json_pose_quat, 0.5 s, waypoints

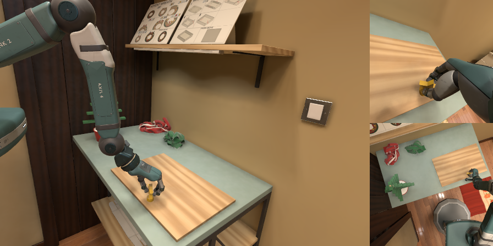R 549 -44 56, 9 20 -98, 91 -42 0, 17, tips 15 31 124, 21 63 125, 4 63 126. Base. Camera 413 -659 520, 35 88 -30, 93 -35 8
{"arm": {"position": [0.549, -0.044, 0.056], "rotation": [0.061, -0.836, -0.537, -0.093], "gripper": 0.017, "thumb": [0.015, 0.031, 0.124], "index": [0.021, 0.063, 0.125], "middle": [0.004, 0.063, 0.126]}, "base": [0.000, 0.000, 0.000]}

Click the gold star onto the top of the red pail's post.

{"arm": {"position": [0.547, -0.046, 0.054], "rotation": [0.115, -0.885, -0.338, -0.299], "thumb": [0.015, 0.031, 0.125], "index": [0.021, 0.063, 0.126]}}
